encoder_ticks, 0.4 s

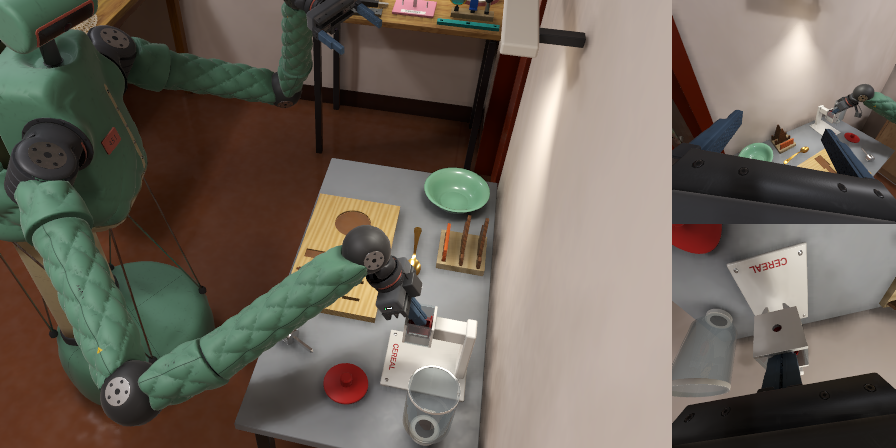R joints 60 56 -40 96 -125 89 -145, 899 -513 966, 54 -10 -84, 18 98 0, 1. L joints 60 23 -20 122 -127 76 5, 761 73 1247, 71 -68 -17, -71 -68 -20, 110. Torso joints 524. Base. Camera 759 -1217 1958, -3 69 -72, 100 4 0
2735,2688,1598,3139,620,3056,401,1,2725,2314,1826,3431,608,2912,2101,110,524,0,0,2048

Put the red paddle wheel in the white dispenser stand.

2735,2688,1597,3139,621,3056,401,16,2726,2314,1826,3430,608,2912,2101,110,524,0,0,2048
